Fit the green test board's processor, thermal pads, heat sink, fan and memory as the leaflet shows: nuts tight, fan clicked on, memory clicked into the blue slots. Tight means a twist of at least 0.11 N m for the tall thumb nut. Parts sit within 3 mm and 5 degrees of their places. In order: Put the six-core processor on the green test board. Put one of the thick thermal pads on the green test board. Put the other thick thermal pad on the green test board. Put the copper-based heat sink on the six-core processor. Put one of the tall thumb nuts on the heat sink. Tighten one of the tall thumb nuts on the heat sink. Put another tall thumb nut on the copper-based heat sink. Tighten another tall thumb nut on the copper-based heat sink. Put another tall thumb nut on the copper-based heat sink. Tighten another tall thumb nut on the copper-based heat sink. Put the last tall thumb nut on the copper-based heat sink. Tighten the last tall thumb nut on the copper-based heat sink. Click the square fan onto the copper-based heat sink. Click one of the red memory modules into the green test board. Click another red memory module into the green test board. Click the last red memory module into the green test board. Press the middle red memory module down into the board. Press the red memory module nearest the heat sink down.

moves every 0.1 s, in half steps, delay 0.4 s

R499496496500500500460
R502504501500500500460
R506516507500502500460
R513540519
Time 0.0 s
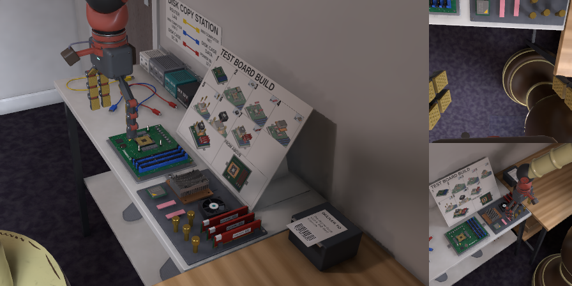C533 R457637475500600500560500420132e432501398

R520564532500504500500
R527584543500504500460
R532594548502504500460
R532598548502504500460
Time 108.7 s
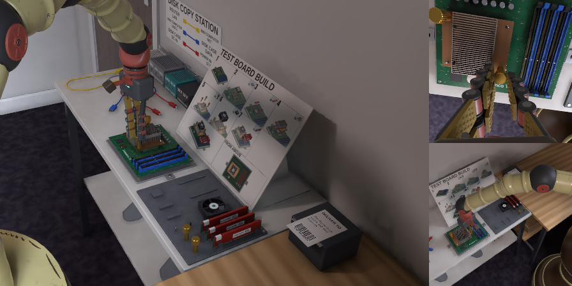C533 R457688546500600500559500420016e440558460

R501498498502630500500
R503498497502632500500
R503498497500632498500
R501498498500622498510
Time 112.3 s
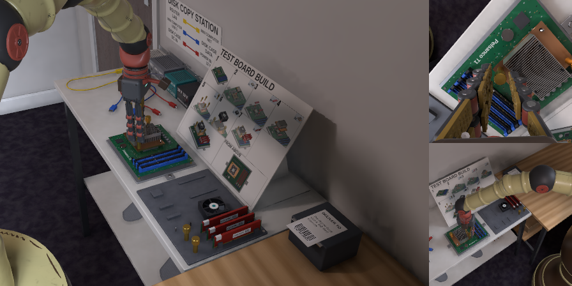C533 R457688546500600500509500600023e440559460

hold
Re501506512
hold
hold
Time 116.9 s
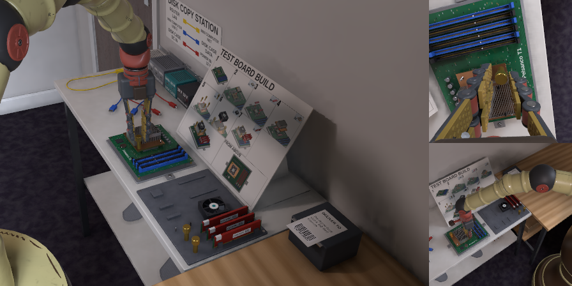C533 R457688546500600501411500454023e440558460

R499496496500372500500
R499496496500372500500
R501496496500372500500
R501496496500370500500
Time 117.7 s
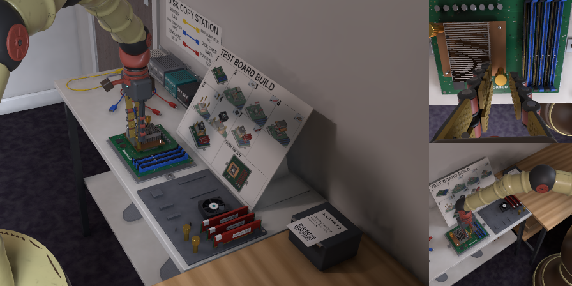C533 R457688546500600500563500422023e440558460

R499496496500370500500
R499494496500370500500
R500494498500372502500
R500496498500372502500
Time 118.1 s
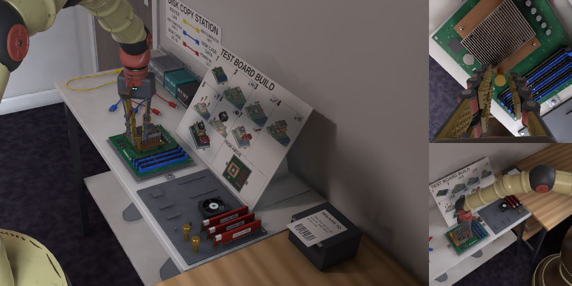C533 R457689546500600500600500500023e440559460

R501496498502372500500
R499496496502370500500
R499494496502370500500
R499496496500372500500
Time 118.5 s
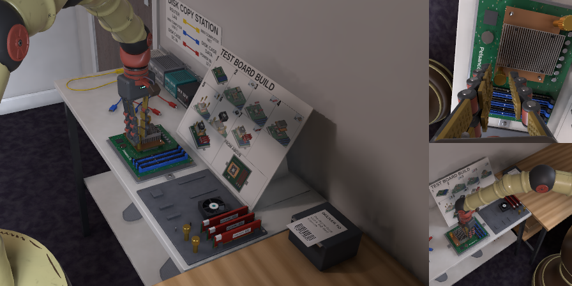C533 R457688546500600500563500578023e440559460

R500496498500372500477
R500496498500372500500
R499496496500380500500
R499496496500420500500
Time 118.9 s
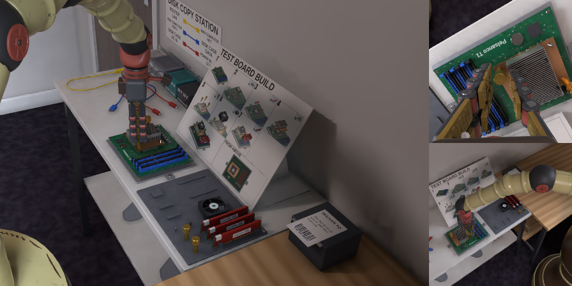C533 R457688546500600500478500598023e440558460

Re500506510
R500496498502494500500
hold
hold
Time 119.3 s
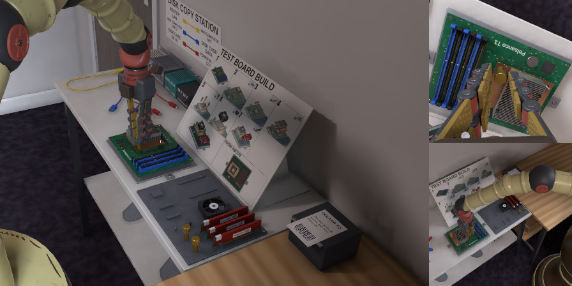C533 R457688546500600500413501549022e440559460

hold
hold
R501494496500546500500
R501494496500592500500
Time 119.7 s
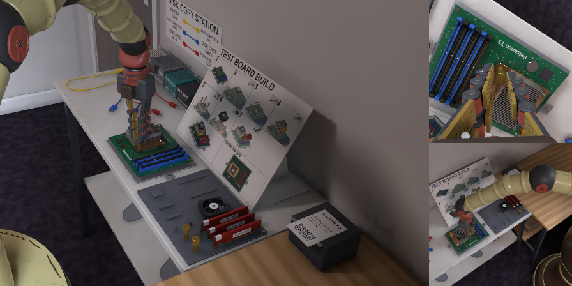C533 R457689546501600500410500543016e440558461

R501494496500618500500
R499494496500620500500
R499494496500620500500
R500494498500620500500
R500494498500620500500
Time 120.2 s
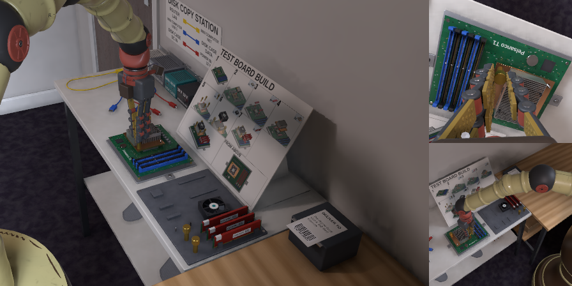C533 R457689546501600500426500567016e440558461

R500494498500620500500
R500494498500620500500
R500494498500620500500
R500494498500620500500
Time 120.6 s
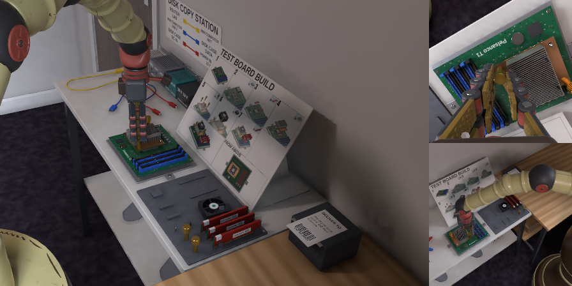C533 R457689546500600500499500600016e440558460

R500494500500620500500
R500494500502620500500
R500494500502620500500
R500494500502620500500
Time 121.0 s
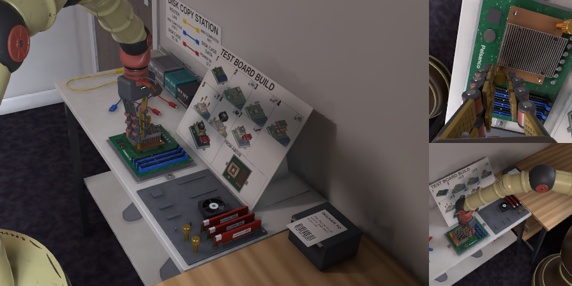C533 R457689546500600500573500568016e440558460

R500494500502620500500
R500494500502620500500
R500494500500620500500
R502494500500620500500
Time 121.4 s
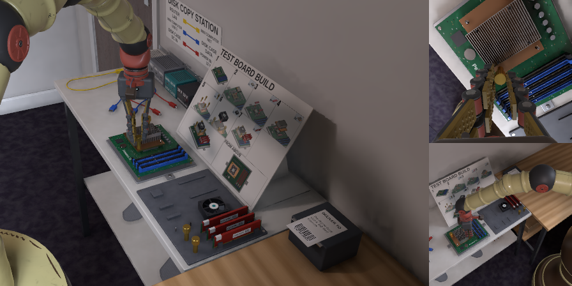C533 R457689546500600500600500492016e440558460

R502494500500620500500
R502492500501620498500
R502492500501618498500
R502492500500608498500
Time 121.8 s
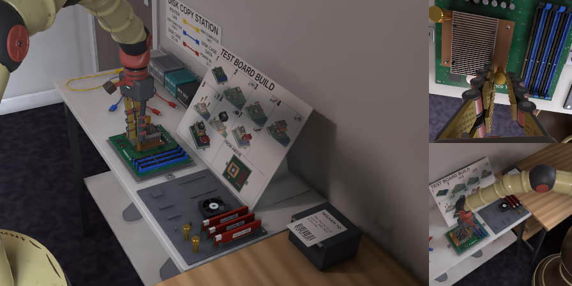C533 R457689546500600500561500421016e440558460

R502492500500598500500
R502492500502584500500
R502492500501572498500
R502492500501558498500
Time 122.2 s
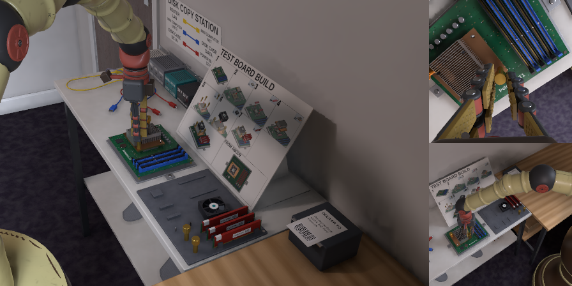C533 R457689546500600500484500401016e440558460

R502492500500548500500
R502492500502534500500
R502492500502524500500
R502492500502518500500
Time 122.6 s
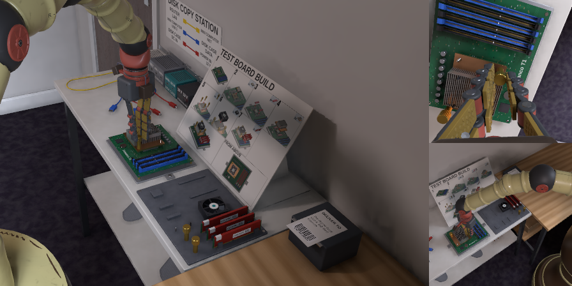C533 R457689546500600500431500427015e440558460

R502492500502516500500
R502492500502516500500
R502492500500514498500
R502492500500514498500
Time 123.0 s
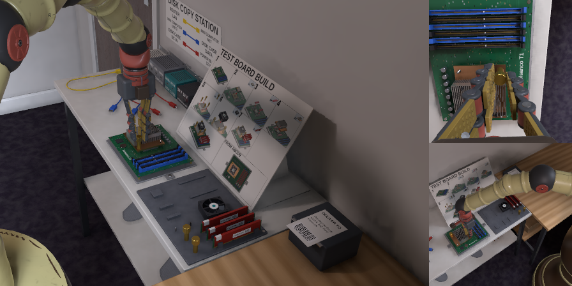C533 R457689546500600500415500447015e440558460

R502492500502516500500
R502492500502516500500
R501492498502516500500
R501494498500514498500
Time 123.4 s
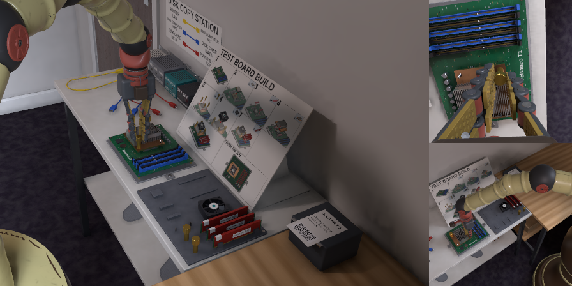C533 R457689546500600500410500456015e440558460

R501494498502516500500
R501494498500526500500
R501494498502536500500
R501494498500528498500
